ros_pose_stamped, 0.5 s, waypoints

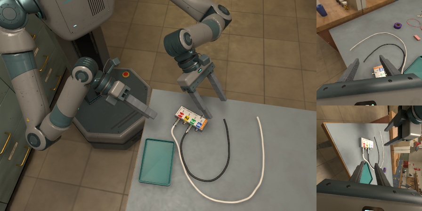R 566 -71 107, 74 37 -57, 61 1 79, 41. L 697 115 114, 69 7 -72, 16 -99 5, 80. Camera 908 -298 911, -38 29 -88, 66 75 -3
right_pose: {position: {x: 0.5661, y: -0.0708, z: 0.1066}, orientation: {x: 0.562, y: 0.685, z: 0.423, w: 0.190}}
right_gripper: {position: 0.0410}
left_pose: {position: {x: 0.6970, y: 0.1147, z: 0.1141}, orientation: {x: -0.925, y: -0.082, z: -0.371, w: 0.007}}
left_gripper: {position: 0.0800}

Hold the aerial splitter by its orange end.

right_pose: {position: {x: 0.5651, y: -0.0377, z: 0.0875}, orientation: {x: 0.553, y: 0.693, z: 0.399, w: 0.234}}
left_pose: {position: {x: 0.6963, y: 0.0966, z: 0.0911}, orientation: {x: -0.935, y: -0.101, z: -0.340, w: 0.021}}
